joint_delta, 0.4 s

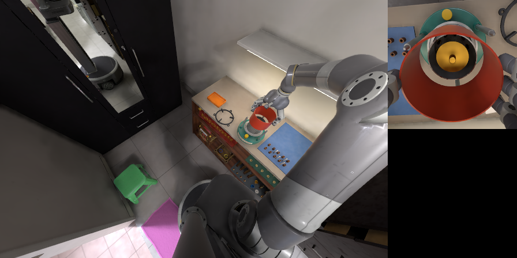R joints -7 33 11 95 -24 61 -67, 617 157 256, 0 0 -100, 31 95 0, 121, tips 0 -74 176, 30 64 178, 0 70 178, -30 64 178. Torso joints 763. Base. Camera -10 198 906, 37 30 -88, 64 -77 0

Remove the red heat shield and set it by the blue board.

R528445502487489584437485t500511501i500496500m500490501r500495500 B500500500
